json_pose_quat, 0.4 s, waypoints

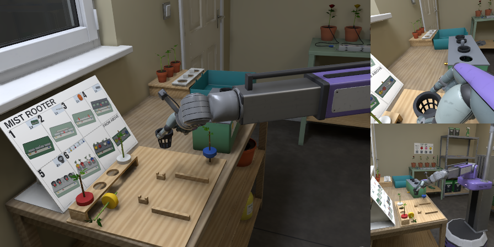R 750 235 168, 70 -1 -71, -5 -100 -2, 25, tips 15 14 122, 15 75 123, 7 33 70, -7 29 64, -17 31 56. Camera 338 1007 616, 37 -82 -44, -92 -39 -5
{"arm": {"position": [0.750, 0.235, 0.168], "rotation": [0.003, -0.925, 0.026, -0.380], "gripper": 0.025, "thumb": [0.015, 0.014, 0.122], "index": [0.015, 0.075, 0.123], "middle": [0.007, 0.033, 0.070], "ring": [-0.007, 0.029, 0.064], "little": [-0.017, 0.031, 0.056]}}

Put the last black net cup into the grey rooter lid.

{"arm": {"position": [0.728, 0.134, 0.191], "rotation": [-0.036, -0.917, 0.115, -0.380], "gripper": 0.009, "thumb": [0.014, 0.029, 0.120], "index": [0.016, 0.060, 0.121], "middle": [0.007, 0.032, 0.071], "ring": [-0.008, 0.029, 0.063], "little": [-0.017, 0.031, 0.057]}}
